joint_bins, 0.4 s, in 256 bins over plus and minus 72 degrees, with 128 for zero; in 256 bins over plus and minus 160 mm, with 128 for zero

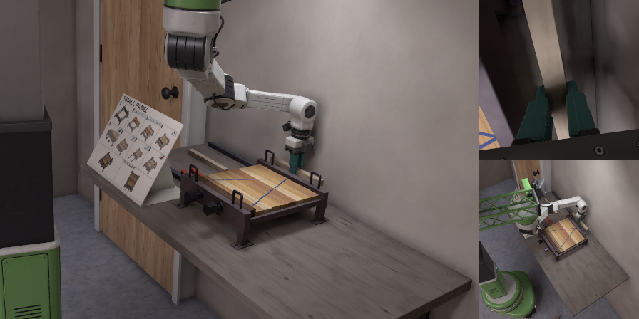R joints -59 59 78 53 -58 -81 82, 850 264 98, 0 0 -100, 96 27 0, 21. Torso joints 599. Base. Camera -175 -1394 842, 41 84 -35, 91 -40 8

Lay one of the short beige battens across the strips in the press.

118 131 129 156 127 113 110 0 129 128 128 128
